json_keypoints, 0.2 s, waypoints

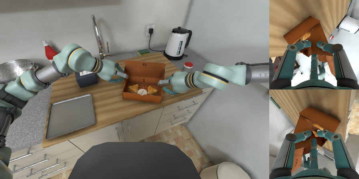R 496 -148 140, 57 42 -71, -79 53 -32, 20, tips 0 -18 147, 15 9 146, -15 9 146. L 539 60 160, 42 -58 -70, 89 13 43, 20, tips 0 17 146, 15 -9 147, -15 -9 146. Base. Head 0 47. Camera 106 0 526, 68 0 -73, 0 -100 0
{"right": {"points": [427.5, -198.0, 224.9, 511.2, -158.3, 146.2, 480.1, -137.3, 133.7], "thumb": [0.0, -17.9, 146.8], "index": [15.5, 9.1, 146.1], "middle": [-15.3, 8.7, 146.5]}, "left": {"points": [488.1, 129.2, 244.1, 556.7, 62.6, 168.9, 521.4, 57.4, 151.7], "thumb": [0.0, 17.5, 146.3], "index": [15.4, -9.2, 146.8], "middle": [-15.4, -9.2, 146.3]}, "base": [0.0, 0.0, 0.000], "head": [-0.001, 0.818]}

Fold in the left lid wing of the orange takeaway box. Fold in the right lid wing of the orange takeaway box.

{"right": {"points": [427.8, -198.1, 224.9, 511.4, -157.8, 146.3, 480.2, -137.6, 133.3], "thumb": [0.0, -17.6, 146.8], "index": [15.5, 9.2, 146.1], "middle": [-15.1, 8.4, 146.4]}, "left": {"points": [488.4, 129.3, 243.9, 556.0, 62.3, 168.3, 522.1, 57.2, 152.0], "thumb": [0.0, 15.3, 146.1], "index": [13.5, -7.8, 146.8], "middle": [-13.2, -8.1, 146.2]}, "head": [-0.003, 0.818]}
